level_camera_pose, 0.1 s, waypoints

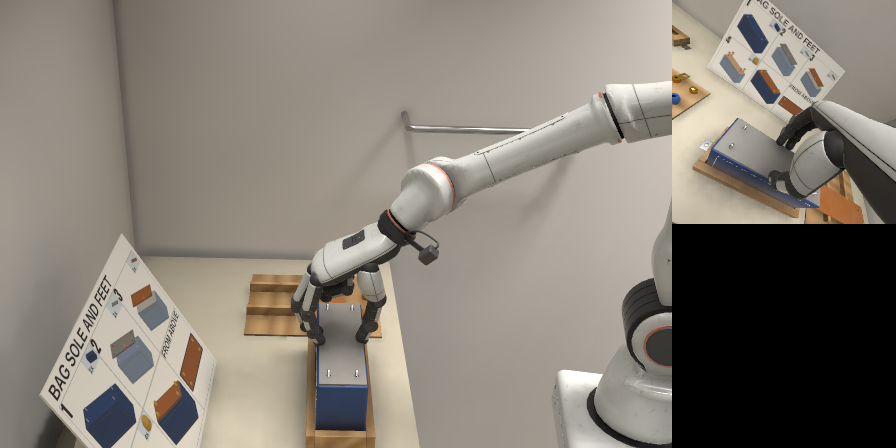R 34 728 1060, -1 100 1, -100 -1 1, 51, tips 21 30 177, 33 100 178, 9 104 178, -14 60 80, -31 59 72. Base. Camera 862, 2 45 89, 100 -4 0
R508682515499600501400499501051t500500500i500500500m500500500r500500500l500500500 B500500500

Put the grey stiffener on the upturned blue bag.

R508682515500600501400500499035t501507499i500500499m500496499r500498503l501498505 B499500500
